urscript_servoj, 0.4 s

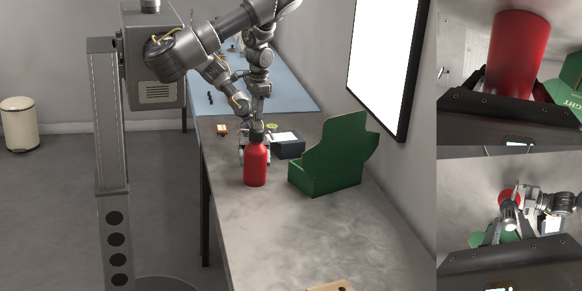R joints 119 -2 -126 118 -45 10 -160, 406 -38 281, 0 0 -100, -9 100 0, 37. L joints 47 24 -95 80 -16 30 35, 405 -46 87, -19 -95 -26, 98 -19 0, 85. Torso joints 919. Base. Camera -110 -1783 1026, 19 88 -43, 98 -21 1
servoj([2.0734, -0.0401, -2.1951, 2.0556, -0.7902, 0.1793, -2.7967]) # right
rq_move(169) # right
servoj([0.8281, 0.4137, -1.6609, 1.3888, -0.2794, 0.5284, 0.6183]) # left
rq_move(57) # left
set_torso([0.919])
set_base([0.000, 0.000, 0.0000])

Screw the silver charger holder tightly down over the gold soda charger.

servoj([2.0760, -0.0416, -2.1987, 2.0556, -0.7857, 0.1797, -2.9007]) # right
rq_move(225) # right
servoj([0.8278, 0.4121, -1.6608, 1.3866, -0.2790, 0.5264, 0.6183]) # left
rq_move(90) # left
set_base([0.000, 0.000, 0.0002])
